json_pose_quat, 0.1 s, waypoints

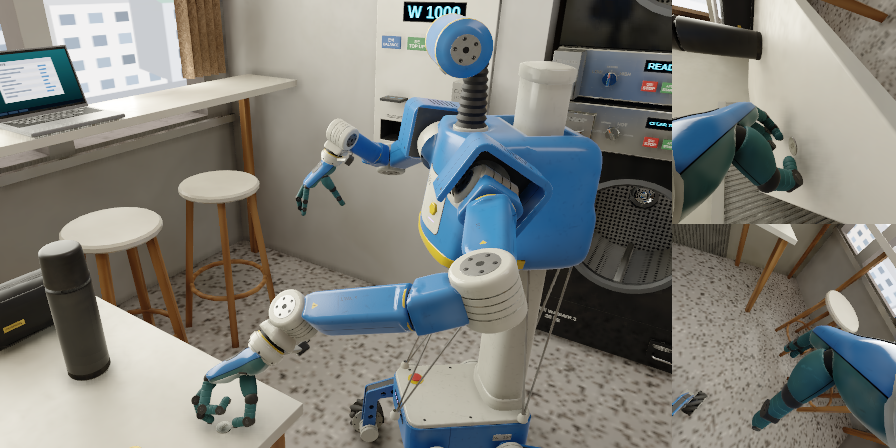R 385 -266 77, -21 0 -98, 98 0 -21, 96, tips 15 -12 123, 21 106 124, 4 106 125. L 590 503 8, 15 62 -77, -97 24 0, 18, tips 17 -24 107, 17 -70 107, 6 -44 74. Base. Camera 445 1162 679, -6 -91 -42, -100 7 0
{"right": {"position": [0.385, -0.266, 0.077], "rotation": [0.076, -0.703, -0.703, 0.075], "gripper": 0.096, "thumb": [0.015, -0.012, 0.123], "index": [0.021, 0.106, 0.124], "middle": [0.004, 0.106, 0.125]}, "left": {"position": [0.590, 0.503, 0.008], "rotation": [0.269, -0.578, 0.740, 0.211], "gripper": 0.018, "thumb": [0.017, -0.024, 0.107], "index": [0.017, -0.070, 0.107], "middle": [0.006, -0.044, 0.074]}, "base": [0.000, 0.000, 0.000]}

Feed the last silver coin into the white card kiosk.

{"right": {"position": [0.384, -0.266, 0.077], "rotation": [0.076, -0.704, -0.703, 0.073]}, "left": {"position": [0.590, 0.502, -0.002], "rotation": [0.270, -0.578, 0.741, 0.211], "gripper": 0.019, "index": [0.017, -0.070, 0.108], "middle": [0.006, -0.044, 0.073]}, "base": [0.000, 0.000, 0.001]}
